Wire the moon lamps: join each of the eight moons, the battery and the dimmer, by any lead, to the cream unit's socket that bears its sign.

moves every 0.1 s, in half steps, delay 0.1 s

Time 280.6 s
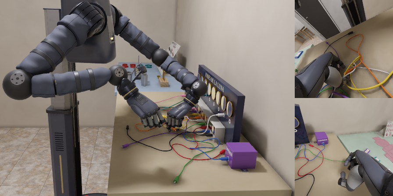C517 R506599494524594524571500429010t517529607i518565607m507543574r490540566l479539559e400557473 L533633570497600508591500541016t515474624i515432625m506456573r490460565l479461559e518560634

L500498500m500500501
Lm500500501
hold
hold
L500492500
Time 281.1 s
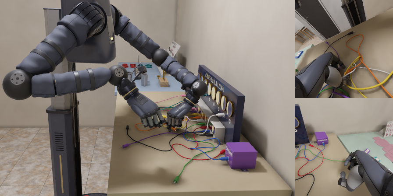C517 R506599494524594524571500429010t517529607i518565607m507543574r490540566l479539559e400557473 L533633570497600508591499541015t515474624i515432625m506456574r490460566l479461559e518560635

L499482501
L500468503500494500500
L498454504501482501500
L498450507503462503500e505490555
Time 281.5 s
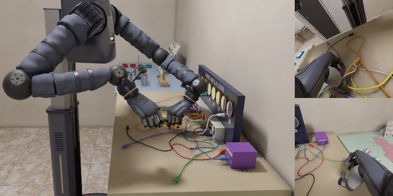C517 R506599494524594524571500429010t517529607i518565607m507543574r490540566l479539559e400557473 L533629571497600508590499543015t515474624i515432625m506456574r490460566l479461559e519560637

L497452511504438504500e499496575
L497456514505426506500
L494462517504428507500
L494468517504440507500
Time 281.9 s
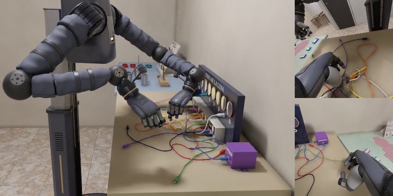C517 R506599494524594524571500429010t517529607i518565607m507543574r490540566l479539559e400558473 L532618573491599509565499576015t515474624i515432625m506456574r490460566l479461559e518559652

L495474513503458506500
L497482508501476504500
L498494504501490501500
hold
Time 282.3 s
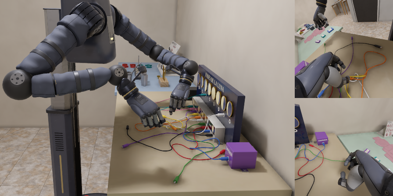C517 R506599495524594524571500429010t517529607i518565607m507543574r490540566l479539559e400558473 L531612576484598506537500593015t515474624i515432625m506456574r490460566l479461559e514559663

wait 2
Lt500501501i500499501
Lt500509502i500489502
Lt500522502i500476501
Lt500532499i500468498
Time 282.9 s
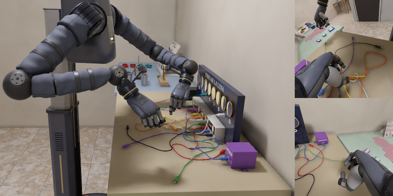C517 R506599494524594524571500429010t517529607i518565607m507543574r490540566l479539559e400558473 L531612576484598507536500593019t515476625i515429626m506456574r490460566l479461559e514559664

Lt500529497i500474497
hold
hold
hold
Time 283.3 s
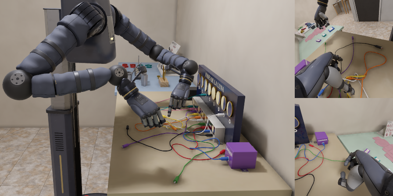C517 R506599494524594524571500429010t517529607i518565607m507543574r490540566l479539559e400558473 L531612576484598507536500593068t515510624i515396624m506456574r490460566l479461559e514559664

hold
hold
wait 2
R504502519500498500500 L498498518500494500500t500492501i500504501
R509506538500494500500 L495494538500488500500t500485501i500512501
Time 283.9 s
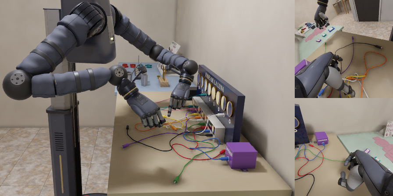C517 R506599495524594524571500429010t517529607i518565607m507543574r490540566l479539559e400558473 L531612576484598506535500594070t515512623i515397624m506456574r490460566l479461559e514559664

R514510558500488500500 L493492556500474503500t500485499i500512501
R515510574500482500500 L491492569500458503500t500488494i500508499
R517512588500474500500e544534506 L490492580500442503500t500489487i500508489e440480606
R521514598500466500500 L489492587500430506500t501490484i500510484e427470610
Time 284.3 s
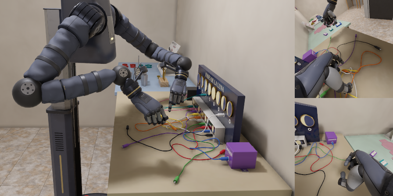C517 R509601509521594527578500438010t517529607i518565607m507543574r490540566l479539559e406564475 L529611589482598502511500599044t515493621i515411625m506456574r490460566l479461559e508558678

R522518600500460500500 L489492587498424507500t501490488i501510484
R524518601500456500500 L489492582497420506500t502487494i502510491
R522516603500454500500 L489490579497420506500t501490498i502510497
R522516603501452501500 L489490576497420506500t501496499i501507499
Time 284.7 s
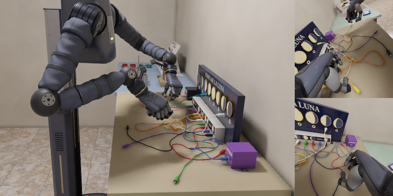C517 R514605531512594531593500464010t517529607i518565607m507543574r490540566l479539559e418573477 L527609607480597489454500589023t517479607i516425608m506456574r490460566l479461559e490550700

R524518604503448500500 L489492573497420506500i501505500
R524518604501448499500 L488494572496418504500i500504500
R524518604500448500500 L489492573496418504500
R524516604501448501500 L491492575494418503500t500497500i500502500
